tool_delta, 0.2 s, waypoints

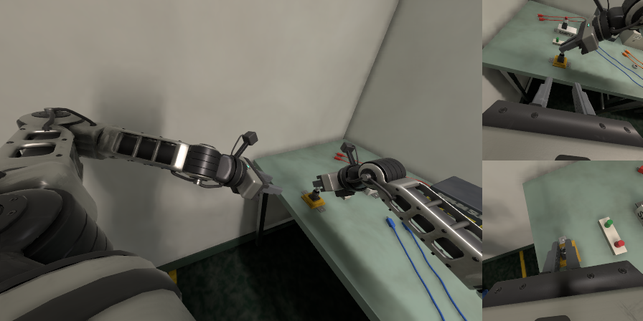R 264 376 400, -17 74 65, 97 0 25, 12. L 84 303 318, 76 57 31, 38 0 -93, 40. Base. Camera 1263, 0 58 82, 100 0 0

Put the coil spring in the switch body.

R498500502500500500496 B500500500
